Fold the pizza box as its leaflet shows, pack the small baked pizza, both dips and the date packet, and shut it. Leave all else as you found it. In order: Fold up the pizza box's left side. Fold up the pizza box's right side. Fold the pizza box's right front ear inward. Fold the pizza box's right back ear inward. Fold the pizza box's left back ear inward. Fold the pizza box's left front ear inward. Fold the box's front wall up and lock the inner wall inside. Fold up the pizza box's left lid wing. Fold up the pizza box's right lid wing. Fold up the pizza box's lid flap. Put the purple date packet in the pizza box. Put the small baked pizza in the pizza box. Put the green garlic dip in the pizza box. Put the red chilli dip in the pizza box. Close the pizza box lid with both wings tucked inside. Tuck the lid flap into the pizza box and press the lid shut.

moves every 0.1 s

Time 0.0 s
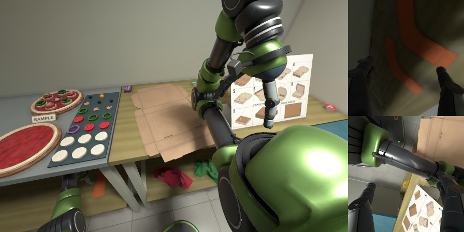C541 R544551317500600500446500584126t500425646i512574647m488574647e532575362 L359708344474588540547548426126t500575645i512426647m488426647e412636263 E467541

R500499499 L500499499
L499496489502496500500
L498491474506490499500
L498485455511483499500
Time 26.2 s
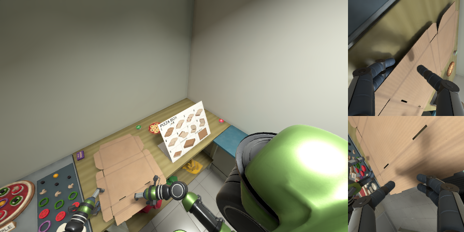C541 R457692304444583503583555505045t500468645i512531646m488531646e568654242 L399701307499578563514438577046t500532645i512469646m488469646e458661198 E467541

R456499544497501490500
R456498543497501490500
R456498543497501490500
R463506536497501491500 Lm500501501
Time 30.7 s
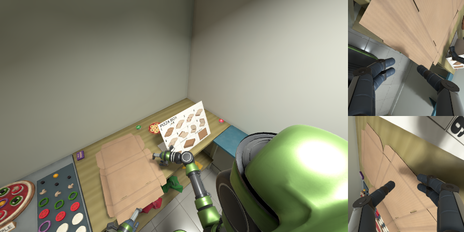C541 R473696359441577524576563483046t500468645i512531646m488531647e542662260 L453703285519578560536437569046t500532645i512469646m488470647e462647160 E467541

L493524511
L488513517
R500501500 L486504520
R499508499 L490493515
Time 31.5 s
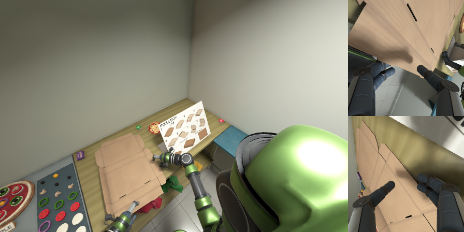C541 R472700359442578524576563483045t500468645i512531646m488530647e542662260 L449699292518578560536438569046t500532645i512469647m488470647e463651167 E467541

R499501499 L499473501
R495501496 L499483501
R490501493
R486501490m500502500
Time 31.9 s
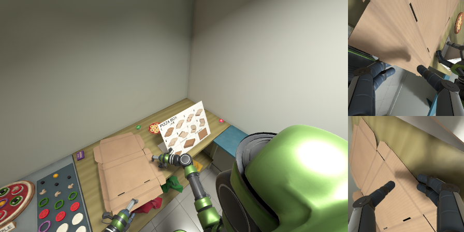C541 R470701358442578524576562483045t500468645i512531646m488530646e542662259 L448694293518578560536438569046t500532645i512469647m488470647e463651167 E467541

R485500489 L500501499
R489500491 L501513498
L502527496
Rm500503501 L505532493
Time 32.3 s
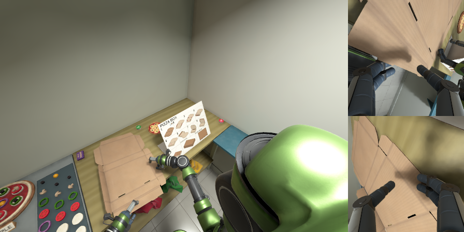C541 R467701356442578524576562483045t500468645i512531646m488530646e543662259 L449699292519578560536437569046t500532645i512468647m488470647e463651167 E467541

Rm500503501 L507529489t500504500i500497500m500495500
L512514481t500513500i500487500m500487500
L516497476t500520500i500475499m500479500
L511474483t500523500i500473499m500477500
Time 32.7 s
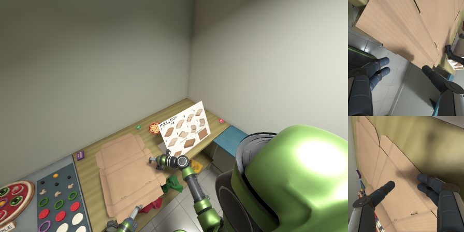C541 R467701355442578524576562483046t500468645i512531646m488531647e543662258 L453703286519578560536437569076t500547646i512452647m488455647e463648162 E467541

L501459497499501501500i500484500
R500500500 L482463514493506505500i500494500
L463479525485511511500
Rm500499500 L449492531478515515500i500501500
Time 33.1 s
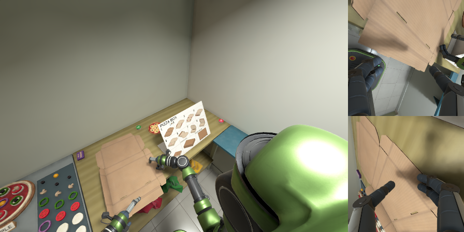C541 R467701356442577524576563483046t500468645i512531646m488532647e543662259 L446692291517584551546447571100t500559646i512441647m488443647e464651168 E467541

L442498532475516516500
L440499531474516517500
L441499531475516517500
L443498531475516517500
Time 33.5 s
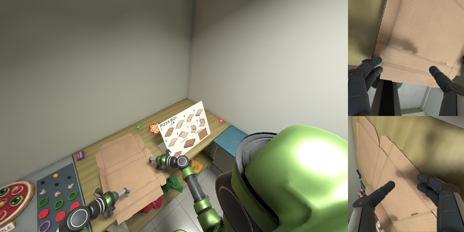C541 R467701355442578524576562483046t500468645i512531646m488531647e543662258 L426693301506597522567480571100t500559645i512442647m488443647e453661198 E467541

L444498532475517517500
L445497532475517517500
Rm500501500 L449499531477516516500
L465511525482511513500
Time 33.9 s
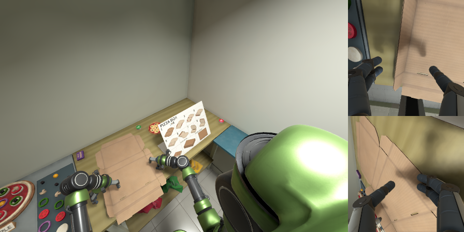C541 R467701355442578524576562483046t500468645i512531646m488530647e543662258 L407693311489599494581513558100t500559645i512442647m488443647e438660227 E467541

L484525518489506510500
L497534510494502507500
L502534504497500505500
L502524501499500503500
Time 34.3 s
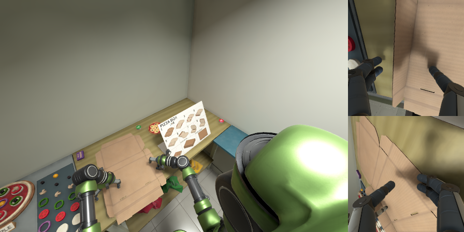C541 R467701355442578524576563483046t500468645i512531646m488531647e543662258 L405702315481597487581523554098t500557645i512442647m488443647e435658235 E467541

hold
Lt500503500
Lt500504500
Lt500505501
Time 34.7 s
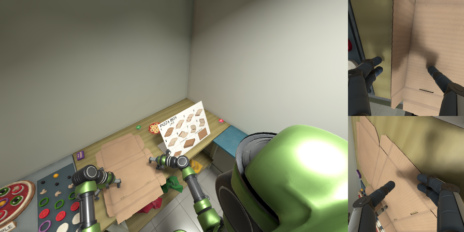C541 R467701356442577524576563483046t500468645i512531646m488531647e543662259 L405703316483598489582520554097t500555645i512442647m488443647e435658235 E467541

Lt500506501
Lt500507501
R500499500
R503494499 L500510495t500508500
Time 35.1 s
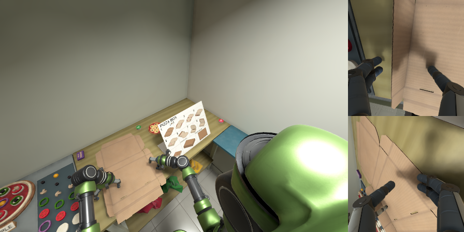C541 R467701356442577524576563483046t500468645i512531646m488531647e543662259 L405703316483598489582520554097t500556646i512442647m488443647e434658235 E467541

R506489498 L501508492t500509499
R512485498 L502507488
R517486498 L503507484t500508499
R519491503500501500500 L505506483
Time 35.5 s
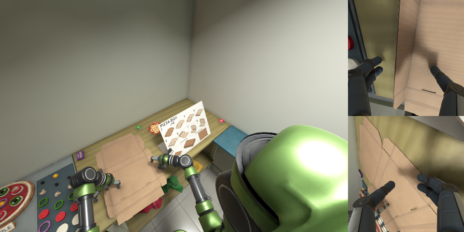C541 R471696354442578524576562483046t500468645i512531646m488531647e544661256 L405702313482598489581521555104t500563645i512442647m488443647e436659232 E467541

R517497507500502500500 L504505486t500504499
R511500507 L503499490t500501500
L503489493t500496501i500504500m500503500
L507472491t500486501i500512500m500511500
